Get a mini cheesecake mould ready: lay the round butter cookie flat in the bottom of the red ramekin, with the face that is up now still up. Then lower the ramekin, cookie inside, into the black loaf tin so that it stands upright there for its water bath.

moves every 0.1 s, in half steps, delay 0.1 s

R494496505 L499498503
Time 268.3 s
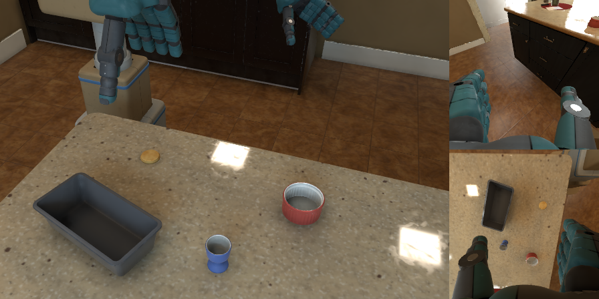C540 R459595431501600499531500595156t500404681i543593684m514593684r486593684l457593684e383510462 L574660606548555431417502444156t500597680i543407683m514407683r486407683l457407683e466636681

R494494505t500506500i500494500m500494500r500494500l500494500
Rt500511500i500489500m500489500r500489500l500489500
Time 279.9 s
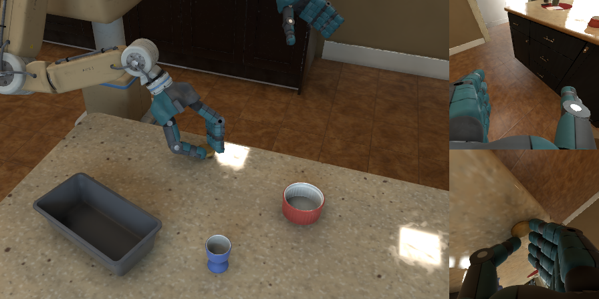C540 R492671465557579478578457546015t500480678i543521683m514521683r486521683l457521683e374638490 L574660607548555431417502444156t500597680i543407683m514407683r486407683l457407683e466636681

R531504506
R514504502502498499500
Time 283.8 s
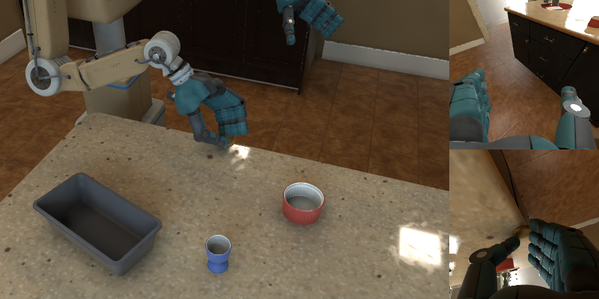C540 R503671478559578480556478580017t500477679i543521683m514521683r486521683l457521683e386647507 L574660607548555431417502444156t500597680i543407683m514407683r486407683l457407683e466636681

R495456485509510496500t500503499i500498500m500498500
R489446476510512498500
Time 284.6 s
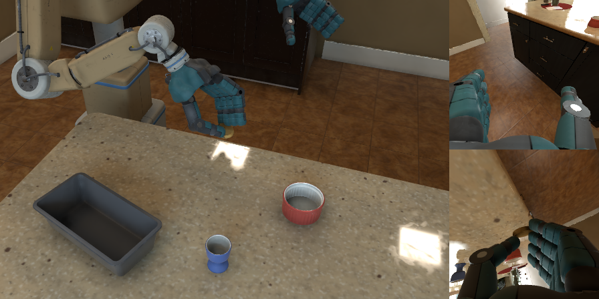C540 R501659473559578481563470572017t500477679i543520683m514520683r486520683l457520683e385640490 L574660607547555431417502444156t500597680i543407683m514407683r486407683l457407683e466636681

R499494498500502500500
R505484491500504500500i500498500m500498500r500498500l500498500
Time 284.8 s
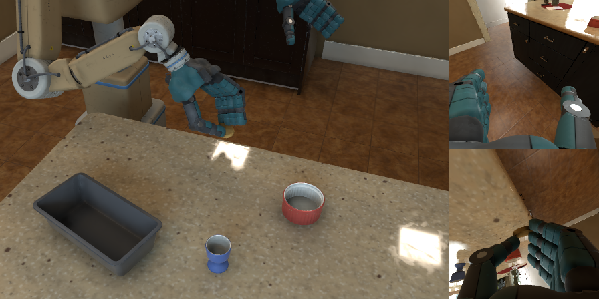C540 R501659473559578481563470572017t500477679i543520683m514520683r486520683l457520683e386640491 L574660607547555431417502444156t500597680i543407683m514407683r486407683l457407683e466636681

R513472481500506500500
R527456463500510500500
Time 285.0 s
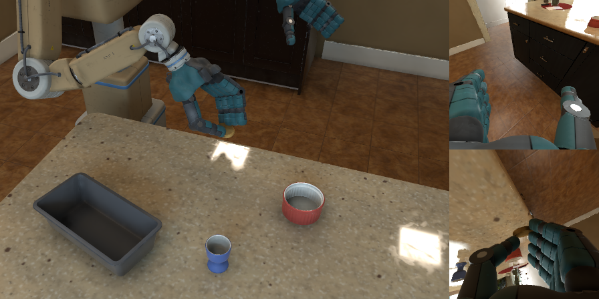C540 R501658472559579480564470571017t500477679i543520683m514520683r486520683l457520683e387640490 L574660607548555431417502444156t500597680i543407683m514407683r486407683l457407683e466636681

R539446447498514501500t500504499
R551452433500518500500
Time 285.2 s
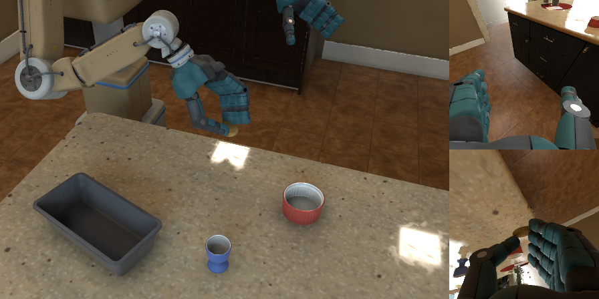C540 R504654468558579478566470568017t500477679i543520683m514520683r486520683l457520683e391637485 L574660607548555431417502444156t500597680i543407683m514407683r486407683l457407683e466636681

R558468425500520500500
R564482418499522498500
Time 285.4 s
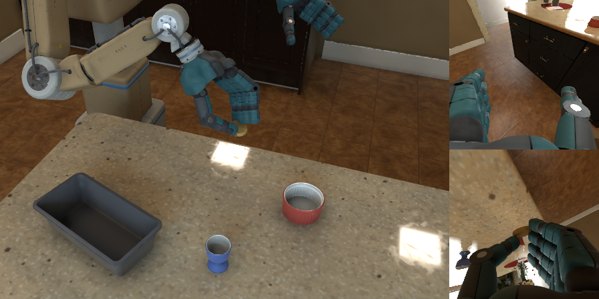C540 R510648461556579475571470564017t500477679i543520683m514520683r486520683l457520683e398634480 L574660607548555431417502444156t500597680i543407683m514407683r486407683l457407683e466636681

R564492418497524499500t500505498i500498499m500498499r500498499l500498499
R563496416497524499500t500506498
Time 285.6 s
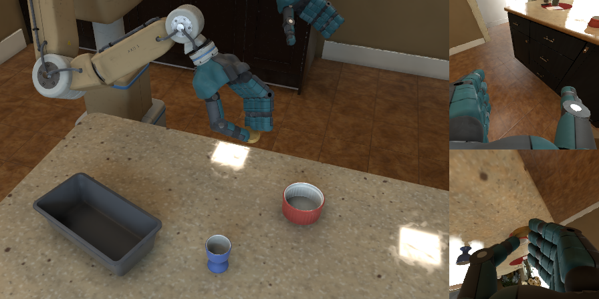C540 R517647452554579470576470558017t500477680i543520683m514520683r486520683l457520683e406630478 L574660606548555431417502444156t500597680i543407683m514407683r486407683l457407683e466636681

R564498418497524499500t500507498i500497499m500497499r500497499l500497499
R564500418497524499500
